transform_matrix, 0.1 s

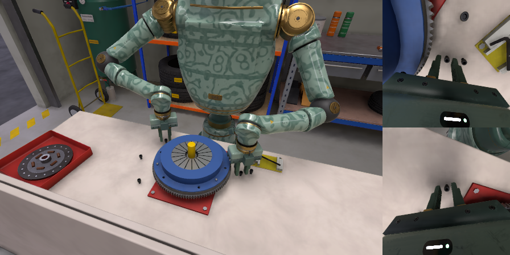R 266 -189 27, 1 0 -100, -50 87 0, 25. L 353 162 27, 0 1 -100, -48 88 1, 26. Base. Camera 922 168 642, -75 -27 -60, -33 94 -1
right matrix: -0.866 -0.501 0.006 0.266 -0.501 0.866 -0.001 -0.189 -0.005 -0.003 -1.000 0.027; gripper: 0.025
left matrix: -0.878 -0.478 -0.005 0.353 -0.478 0.878 0.010 0.162 -0.001 0.011 -1.000 0.027; gripper: 0.026
base: 0.000 0.000 0.000

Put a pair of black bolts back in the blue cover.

right matrix: -0.865 -0.501 0.007 0.265 -0.501 0.865 0.001 -0.189 -0.006 -0.003 -1.000 0.024; gripper: 0.000
left matrix: -0.878 -0.478 0.004 0.353 -0.478 0.878 0.009 0.163 -0.008 0.007 -1.000 0.023; gripper: 0.000
